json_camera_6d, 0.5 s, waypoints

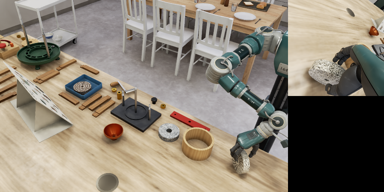R 440 266 1159, -2 78 63, -99 8 -12, 55, tips 15 12 124, 24 82 125, 6 82 125, -10 40 67, -21 39 59. Base. Camera 1020, 2 -78 -63
{"arm": {"position": [0.440, 0.266, 1.159], "rotation": [0.145, 0.626, -0.766, -0.989, 0.077, -0.124], "gripper": 0.055, "thumb": [0.015, 0.012, 0.124], "index": [0.024, 0.082, 0.125], "middle": [0.006, 0.082, 0.125], "ring": [-0.010, 0.040, 0.067], "little": [-0.021, 0.039, 0.059]}, "base": [0.000, 0.000, 0.000]}

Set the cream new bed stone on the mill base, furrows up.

{"arm": {"position": [0.441, 0.266, 1.158], "rotation": [0.144, 0.627, -0.766, -0.989, 0.077, -0.123], "gripper": 0.023, "thumb": [0.015, 0.028, 0.125], "index": [0.024, 0.063, 0.126], "middle": [0.006, 0.063, 0.125], "ring": [-0.010, 0.040, 0.067], "little": [-0.021, 0.039, 0.059]}, "base": [0.000, 0.000, 0.000]}
